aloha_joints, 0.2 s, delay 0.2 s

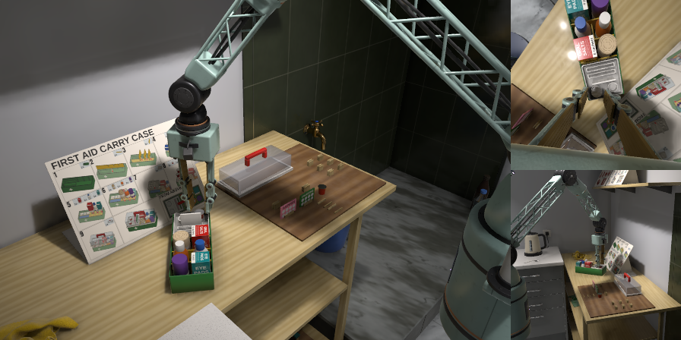R joints -32 46 96 0 38 89, 728 440 117, 0 0 -100, 83 56 1, 42. Torso joints 165. Camera -123 1015 847, 62 -58 -52, -69 -73 0
[-0.563, 0.797, 1.675, -0.001, 0.665, 1.546, 0.24, 0.165]

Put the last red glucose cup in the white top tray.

[-0.494, 0.722, 1.820, -0.007, 0.597, 1.427, 0.30, 0.165]
